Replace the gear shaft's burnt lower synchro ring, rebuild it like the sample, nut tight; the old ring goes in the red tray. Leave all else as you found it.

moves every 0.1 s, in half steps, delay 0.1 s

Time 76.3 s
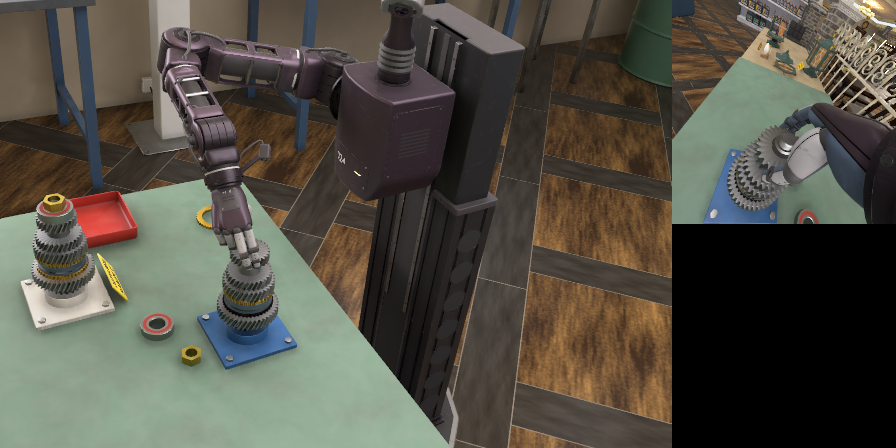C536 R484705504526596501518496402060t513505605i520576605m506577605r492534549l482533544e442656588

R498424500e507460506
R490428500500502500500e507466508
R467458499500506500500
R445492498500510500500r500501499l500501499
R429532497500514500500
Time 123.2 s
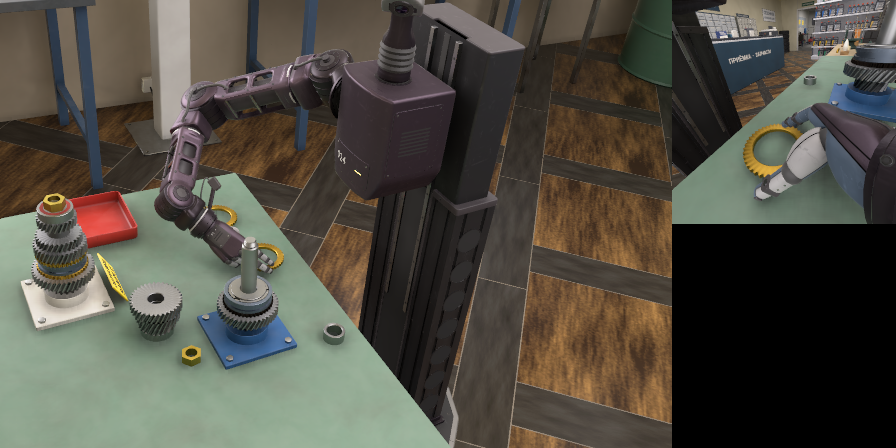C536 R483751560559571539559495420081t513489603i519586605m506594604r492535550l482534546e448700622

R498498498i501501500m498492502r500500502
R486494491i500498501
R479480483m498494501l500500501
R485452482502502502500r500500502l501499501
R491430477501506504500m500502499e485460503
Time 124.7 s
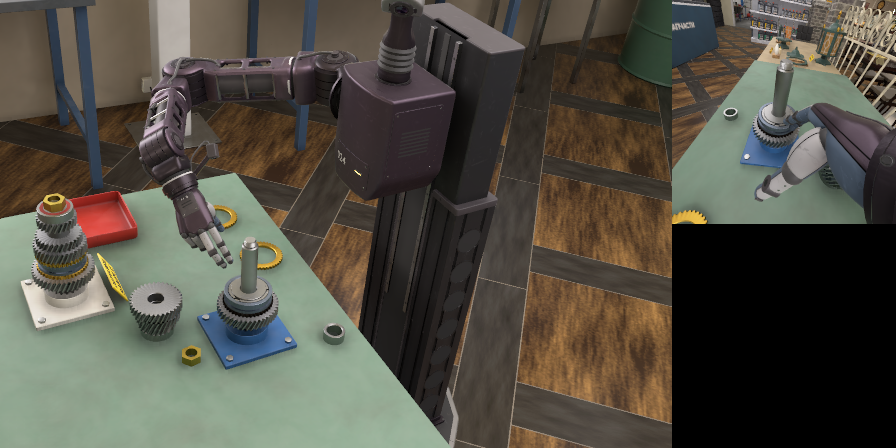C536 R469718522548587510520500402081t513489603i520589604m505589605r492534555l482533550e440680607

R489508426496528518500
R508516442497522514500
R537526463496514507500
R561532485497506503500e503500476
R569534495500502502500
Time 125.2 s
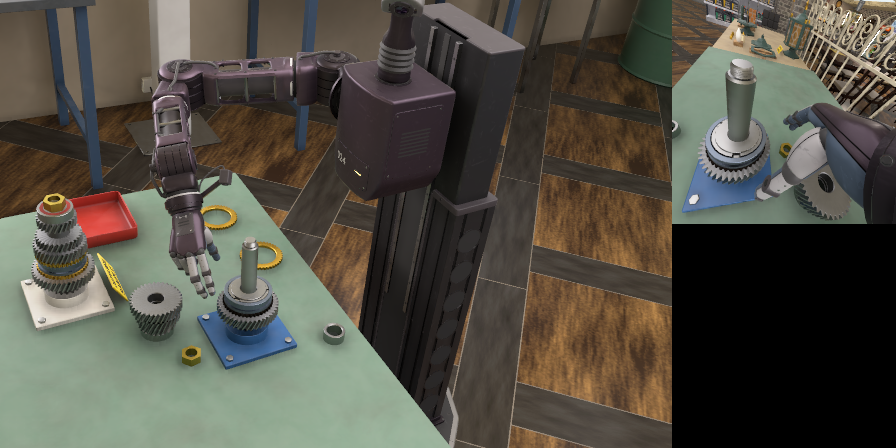C536 R469721504538593497498497400081t513489603i520589604m505589605r492534555l482533550e440676595

R564530498
R549524498
R533518497
hold
R506502501t500501500
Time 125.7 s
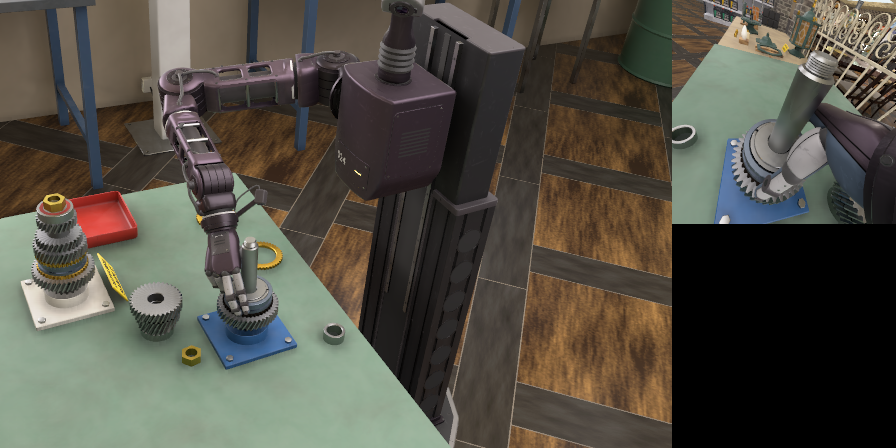C536 R483729503537593496497497400081t513489603i520590604m505589605r492534555l482533550e441679590

Rt500506502m500497500
Rm500488500
Rm500488500
Rt500508502i500497501m500500501
Rt500515503i500493502m500497501r500500499l500500499
Rt500516503r500500498l500500498
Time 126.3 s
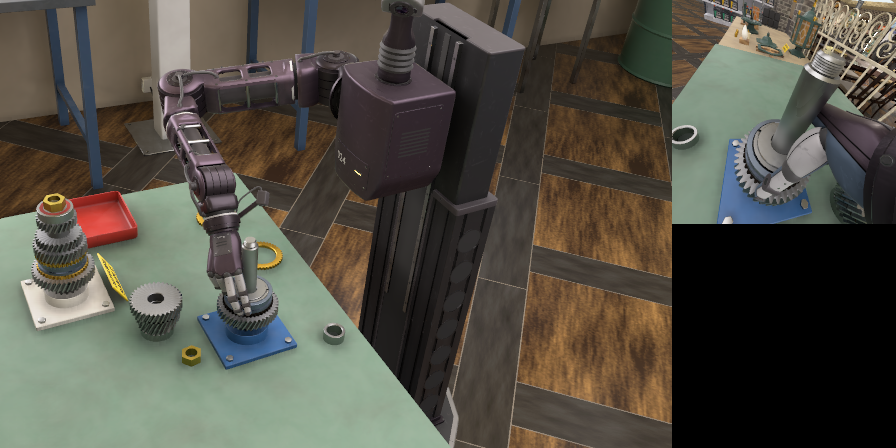C536 R483729504537593496497497400081t512490603i520591604m505586605r492534555l482533550e441679590

Rt500511502i500495502m500495500
Ri500495502m500494500r500500498l500501499
hold
Rt500511502i499492503m500493501r499501498l500501499
R502502498
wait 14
Rt500506501i500496501m500497500
Rt499500500i500499500m500500501
Rt500498500i500501500m500502500
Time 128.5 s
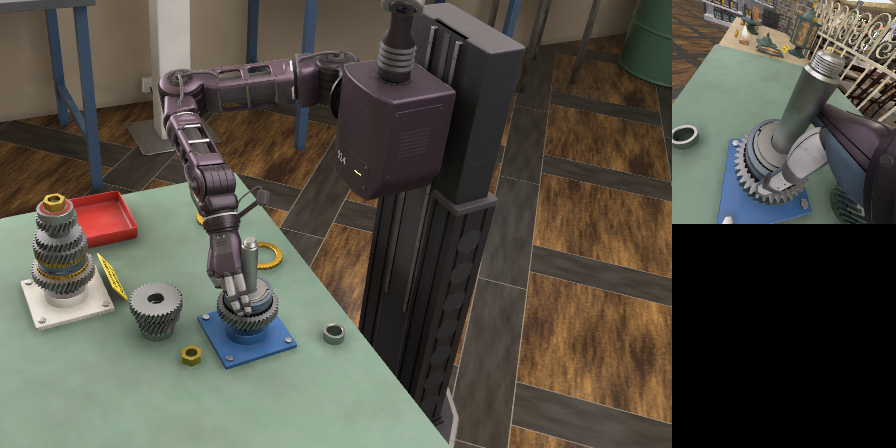C536 R483729504537593496497497400081t513493604i520590604m505587605r491535551l482534547e441679590

Rt500498500i500499501
Rt500499500i500499501
Ri500499501
hold
Rt500502501i499498501
Rt500503501
hold
R502498498i500498501
R502496498t500501501m500489500r500499504l500499503
hold
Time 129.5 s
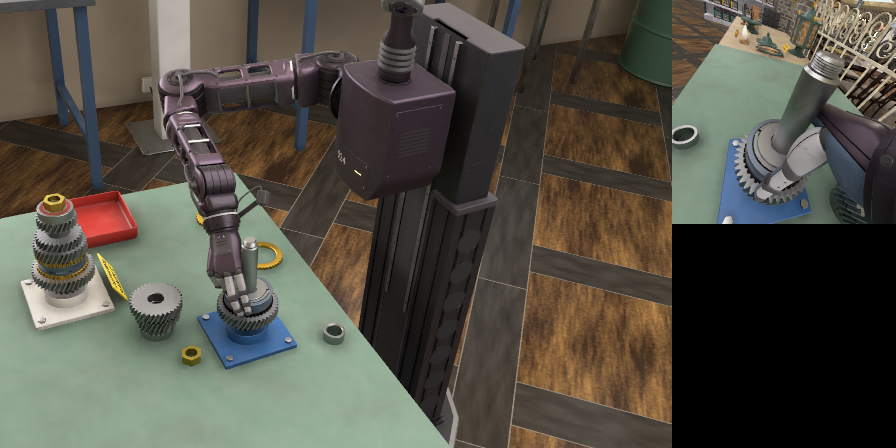C536 R483728504537593496497497400081t513489603i520591604m505588605r491535552l482534547e441679590

Rt500502501i500498501m500501500
Rt500515504i500494502m500498501r501500500l501500500
Rt500526505i500489503m500492501r500500498l501500498
Rt501531504i499485504m500485501
Ri499485504m500485500r500500497l501500498
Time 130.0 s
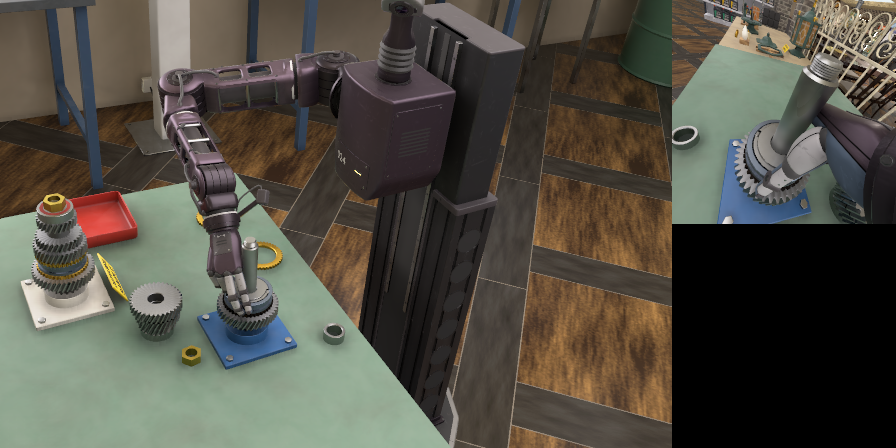C536 R483728504537593496497497400081t513492604i520589604m505587606r492534554l482533549e441679590

Rl501500498
Rm500485500r500500498
Rt500528503r500500498l500500498
hold
R504494499r500500498l500500498
R504482499
R502468498
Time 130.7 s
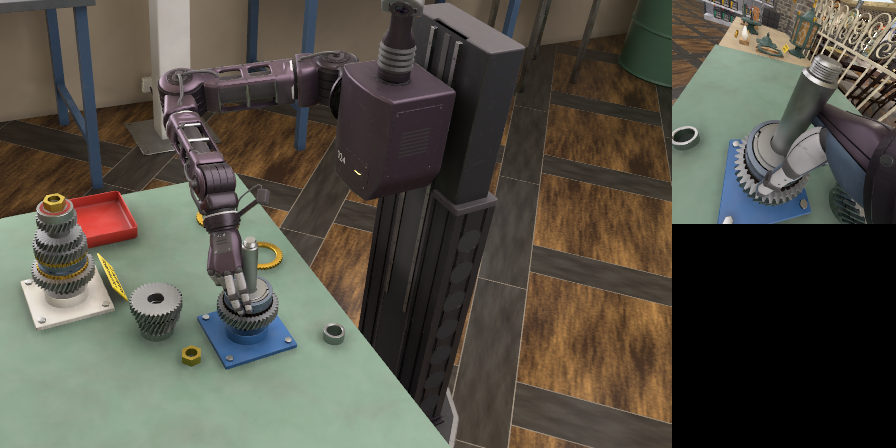C536 R483727504537593496497497400081t512493604i520589604m505586606r492533550l482533545e441678590

R502456500t502527503r500501499l500501499
R504440501
R502418498e496448501
R502404498i498485504r499501499l500501499e500438502
R504398501e501440504
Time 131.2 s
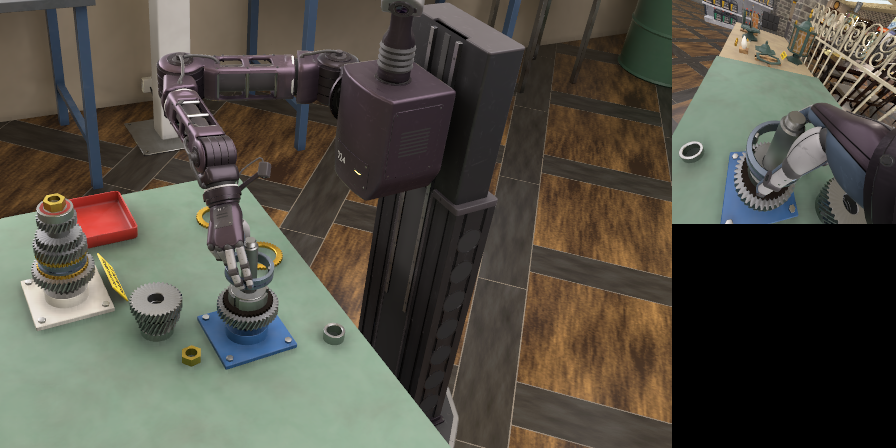C536 R483711504537593496497497400081t512493604i521589604m505586606r492534548l482534544e440670590

R502398502e503444507
R499402506e504448509
R489428520r500501499e500466527
R476466544e495490550
R464510560e491516568
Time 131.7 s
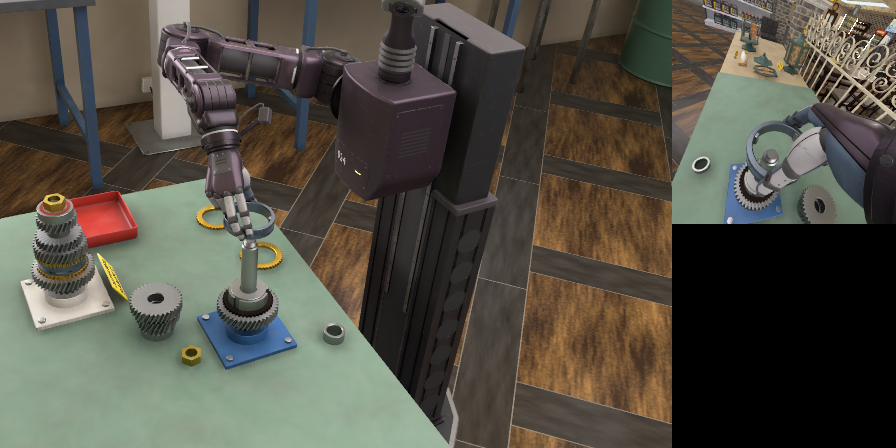C536 R481688507537593496497497400081t512493604i520588605m505586606r491535547l482535543e441656593

R459546565
R462570563
R467580556
R470588551
R474592545
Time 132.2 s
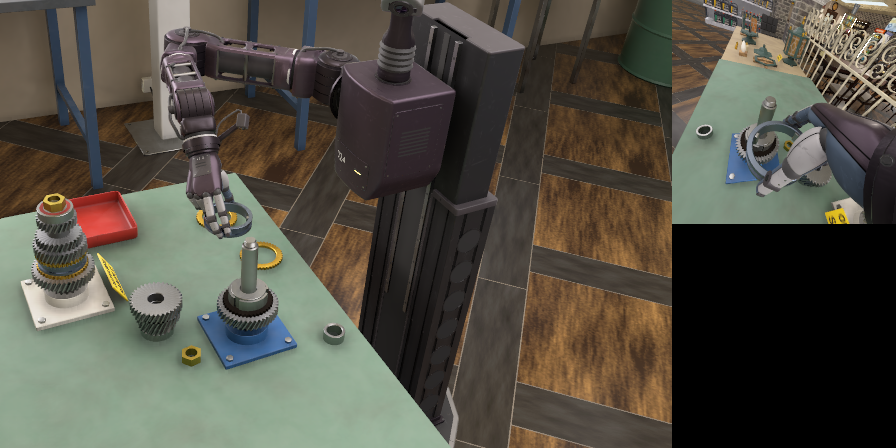C536 R471704524537593496497497400081t512493604i520588605m505586606r491536547l482535543e439666612

R475594542e510544547
R477592538e512542539
R481590533e512540531
R486584526
R490576516
